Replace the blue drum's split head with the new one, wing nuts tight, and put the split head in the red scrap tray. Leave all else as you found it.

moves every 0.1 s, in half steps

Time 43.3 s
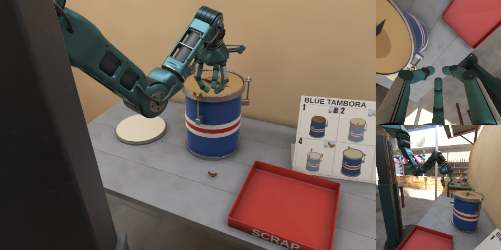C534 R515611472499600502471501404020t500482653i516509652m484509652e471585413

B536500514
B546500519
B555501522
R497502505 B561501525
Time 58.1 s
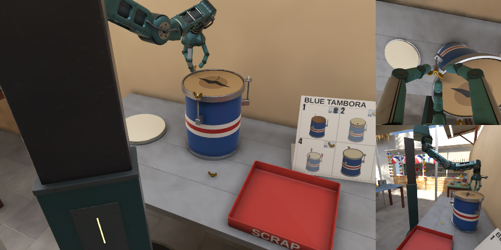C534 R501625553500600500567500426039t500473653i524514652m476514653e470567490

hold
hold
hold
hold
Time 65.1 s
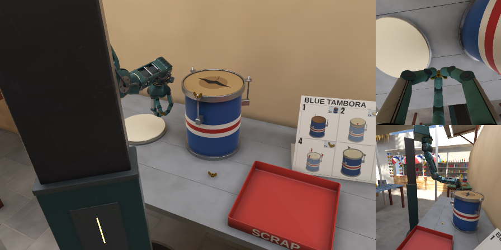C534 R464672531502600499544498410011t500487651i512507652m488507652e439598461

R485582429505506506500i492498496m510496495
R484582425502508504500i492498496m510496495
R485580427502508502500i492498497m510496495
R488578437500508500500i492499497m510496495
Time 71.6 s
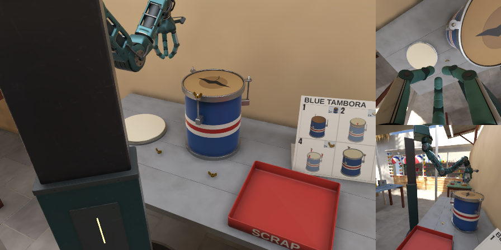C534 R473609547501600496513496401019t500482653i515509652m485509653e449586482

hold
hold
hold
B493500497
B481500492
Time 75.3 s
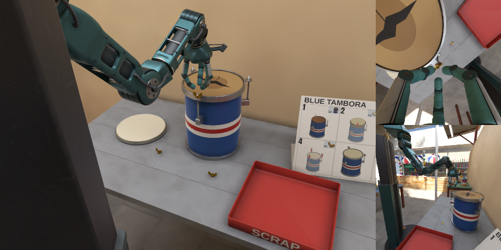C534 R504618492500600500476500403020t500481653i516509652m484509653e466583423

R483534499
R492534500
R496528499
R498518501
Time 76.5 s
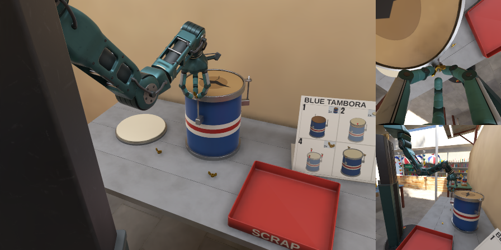C534 R501626491500600500498500400021t500481653i516509652m484509653e465585420

R502498499500468500500
R502500499500468500500t500501499
R502500499500470500500
R502500499500468500500
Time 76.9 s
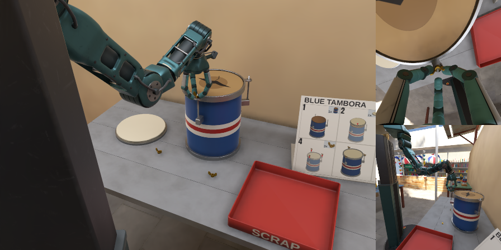C534 R502626490501600500521500402022t500478654i515509652m484509653e468583421

R502500501500468500500t500504498i501501500
R501500502500468500500t500506498i502501500
R501500502500466500500
R501498502500466500500t500507498i503501501
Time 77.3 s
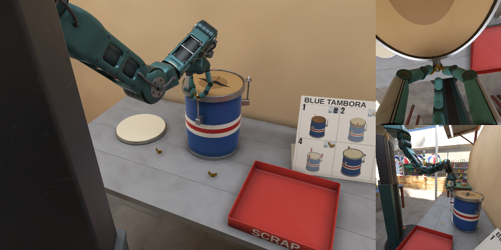C534 R502626490501600500543500410022t500478653i515509652m484509653e470581422

R502498501500466500500t500507498
R502500499498466501500
R502500499498470501500t500503498i504502501m498501500
R501500498501482502500t500502498i503502500
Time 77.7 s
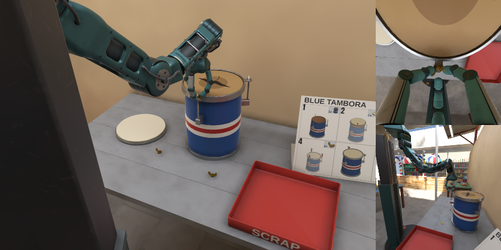C534 R503626490501600500561499421021t500482653i517510653m484509653e473577425

Rt500501498
R499500498500498500500t500500499i502501500
R500498500t500498499i503502500m498501500
R501498504t500496499i505503500m497502500
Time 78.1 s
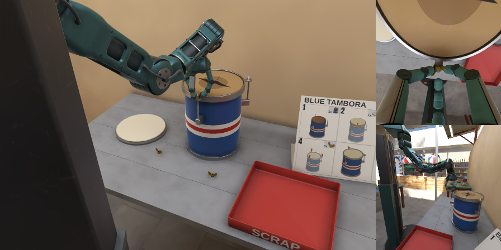C534 R503626490500600500566500425026t500480651i519511653m482511653e474577425

R502500508
R503500512t500494501i506504500m495503500
R503500512t500495502
Ri501500500
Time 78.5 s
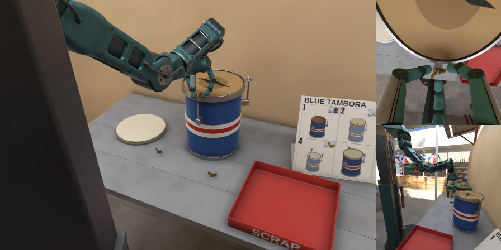C534 R504625492500600500566500425038t500474652i526515652m477513653e475575427

Ri498499500
hold
hold
hold
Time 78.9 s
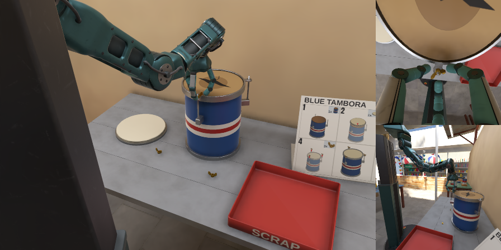C534 R504625492500600500566500425039t500473653i524514652m476514653e475575427

hold
hold
R490498478
R482498464
R477498508
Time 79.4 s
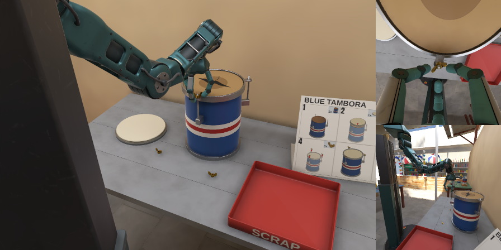C534 R501625488501600500566500424039t500473653i524514652m476514653e473579423

R486498562
R530500548
R565500501
R532500460
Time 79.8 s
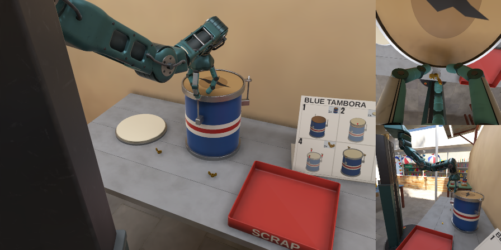C534 R507625494500600500565499424040t500473653i524514653m475515653e477571429

R473498441
R449500481500500500500
R459500547
R508498558
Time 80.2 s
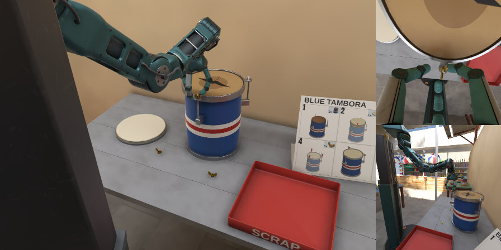C534 R500625494500600500565500424040t500472653i525514653m475514653e473576427

R561500516
R550502469
R493498444
R450498464
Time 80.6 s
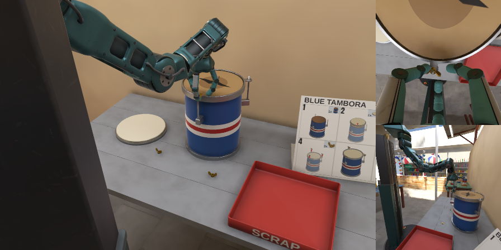C534 R504625489500600500565500424040t500471653i524514653m475514653e475575425

R450498529
R490498561
R547500533
R560502483
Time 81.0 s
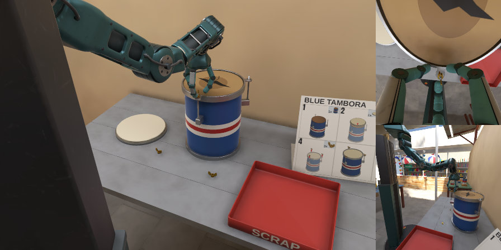C534 R505625495500600499565499424040t500472653i524514653m475515653e476571430

R511500449
R461498449m502499499
R448498506
R471500560
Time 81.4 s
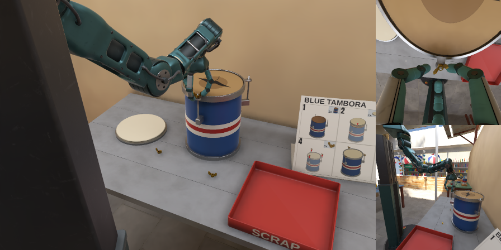C534 R501625489500600500565500424040t500472653i524514653m476514652e472578425

R529500546
R566502498
R529502456
R471498440
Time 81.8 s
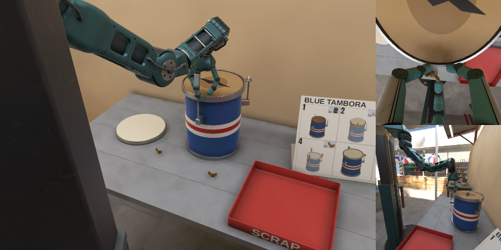C534 R506625491500600500565500424040t500472653i524514653m476514652e477573427

R448496485
R461498553
R511498555
R563502511
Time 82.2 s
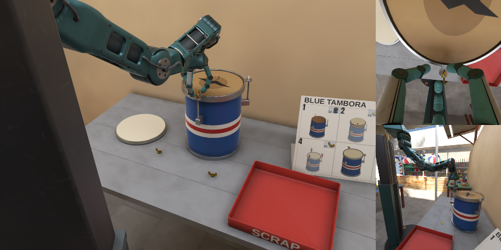C534 R503625495501600499565499424039t500472653i524514653m476514652e474572430

R547502466
R488500441
R450498468
R452498536
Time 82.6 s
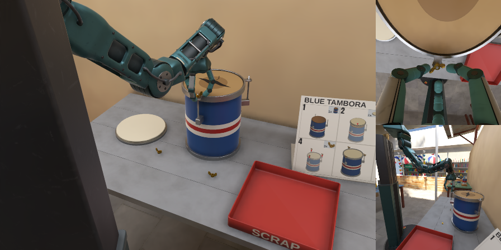C534 R501625489500600500565500424039t500472653i524514653m476514652e473578424

R493498562
R551500527
R558502477
R506500446
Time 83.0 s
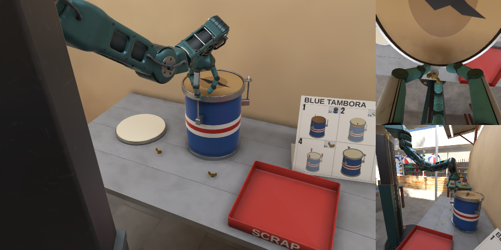C534 R507625492500600499565499424039t500472653i524514653m476514652e477571429

R456498454
R448498515
R477498560
R535498542
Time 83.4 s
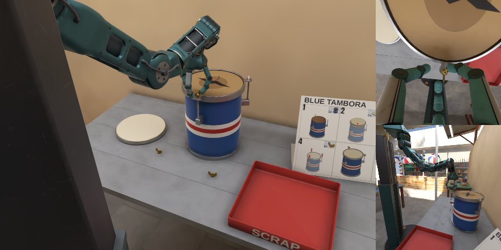C534 R501624495501600500565499424040t500472653i525514653m476514652e473574428

R565502494
R524502454
R467498443
R448498492
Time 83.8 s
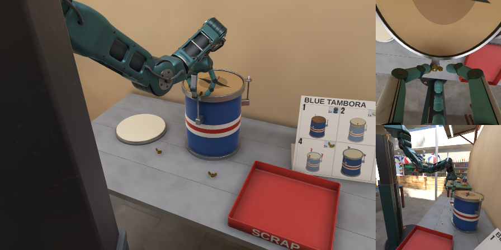C534 R503625488500600500565500424040t500471653i524514653m476514652e474577424

R463498554
R519498553
R565502509
R542504463
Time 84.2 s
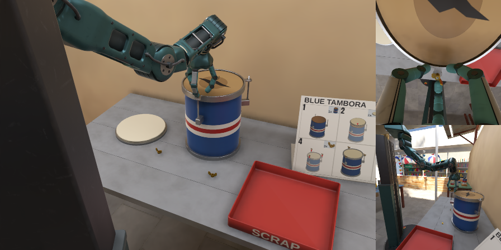C534 R507624494500600499565499424040t500472653i524514653m475514652e477570430

R483498438
R449498473
R454498542
R500498560
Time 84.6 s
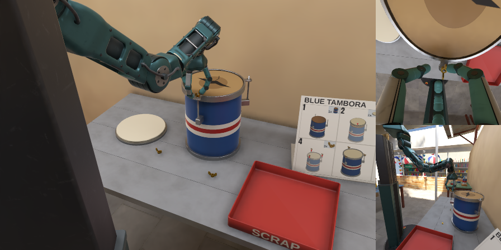C534 R500624492500600500565500424039t500472653i524514653m476514652e473576427

R559502519
R558502486
R502498477
R468498482
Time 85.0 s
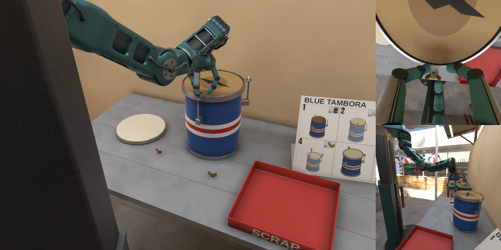C534 R507624493500600500565500424039t500472653i524514653m476514652e477572428

R471498492
hold
hold
hold
